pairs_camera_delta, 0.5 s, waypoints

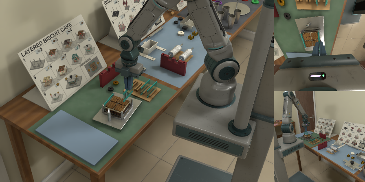R -36 -19 1629, -4 80 59, 89 29 -34, 3. Base. Camera 1982, 1 -77 -64

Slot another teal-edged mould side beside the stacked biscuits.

position x=-7 y=+27 z=-3 rotation rx=-0.3 ry=-0.6 rz=-0.1 grip=-3 | base forward=+0 left=+0 turn_left=+0.0
